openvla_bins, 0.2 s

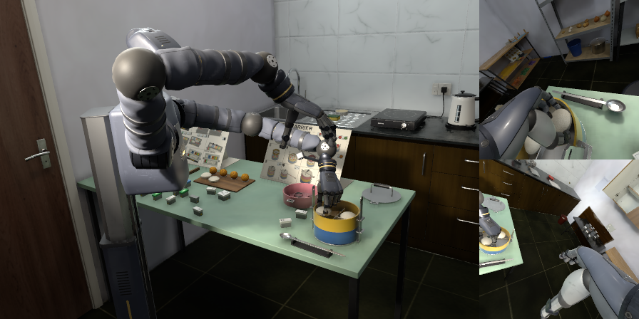R 168 -43 989, 7 94 33, 100 -9 5, 96, tips 15 -12 123, 21 106 124, 4 106 125, -13 107 122, -28 104 102. L 295 179 1398, -11 94 31, -11 -32 94, 30, tips 14 -15 124, 15 -76 125, 6 -43 69, -10 -41 62, -22 -40 56. Base. Camera 764, -7 -94 -33

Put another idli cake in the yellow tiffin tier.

128 128 128 128 128 128 255 128 128 128 128 128 128 128 128 128 128 128 128 128 128 128 128 140 132 128 128 128 39 128 128 128 128 128 128 128 128 128 128 128 128 128 128 128 128 128 128
